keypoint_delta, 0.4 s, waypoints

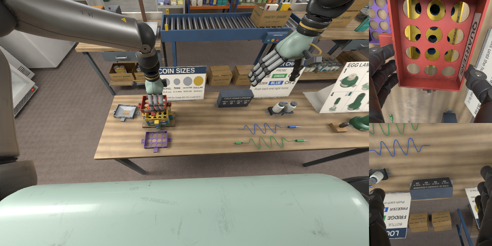R 323 298 372, 0 100 0, -100 0 -4, 126, tips 0 -75 145, 23 74 147, 0 74 147, -23 74 147. L -131 485 421, 0 100 -3, -3 3 100, 90, tips 0 55 145, 23 -52 147, 0 -52 147, -23 -52 147. Base. Camera 1441, 0 86 52, 100 0 0

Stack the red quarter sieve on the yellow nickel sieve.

R499500501i500500500m500500500r500500500 L499553500502500485501501514t500462495i500522499m500521499r500522499 B500500500
